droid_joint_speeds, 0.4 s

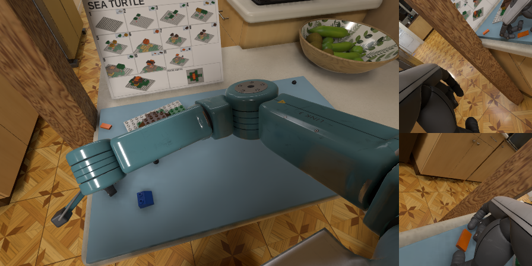R joints 84 3 -91 99 33 -81 76, 481 109 14, 0 0 -100, 92 39 0, 26, tips 17 18 106, 16 75 107, 7 44 74. L joints 98 101 -83 129 90 -53 3, 431 381 135, 0 0 -100, -91 42 0, 26, tips 16 -18 106, 16 -76 108, 6 -44 74. Torso joints 171. Base. Head -24 52. Camera 198 -30 471, 56 -25 -79, -41 -91 0

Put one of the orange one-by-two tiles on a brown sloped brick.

[0.00, 0.00, 0.00, 0.00, 0.00, 0.00, 0.00, 0.81, -0.001, 0.011, 0.000, 0.002, -0.015, -0.002, 0.000, 0.000, 0.000, 0.00, 0.00, 0.00, 0.00, 0.00, 0.00, 0.00, 0.72, 0.000, 0.000, 0.000, 0.000, 0.000, 0.000, 0.000, 0.000, 0.000, 0.000, 0.000, 0.000, 0.000, 0.00, 0.00]
